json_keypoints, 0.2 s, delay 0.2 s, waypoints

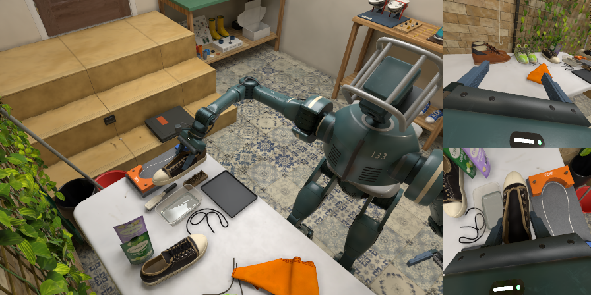R 468 -519 883, 63 -7 -77, -11 -99 0, 52. L 326 337 939, 88 -47 -7, -48 -87 -10, 110. Base. Camera 931 163 1759, -51 -50 -70, -69 72 -1
{"right": {"points": [392.6, -510.5, 976.3, 472.2, -483.3, 883.5, 464.2, -554.6, 883.4]}, "left": {"points": [220.8, 393.2, 947.3, 295.3, 279.8, 932.3, 357.2, 393.4, 945.3]}, "base": [0.0, 0.0, 0.000]}

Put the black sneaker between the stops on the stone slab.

{"right": {"points": [388.8, -564.3, 976.7, 468.2, -538.2, 884.2, 461.8, -605.7, 884.5]}, "left": {"points": [220.6, 393.6, 947.6, 294.6, 279.9, 932.6, 357.1, 393.2, 945.7]}}
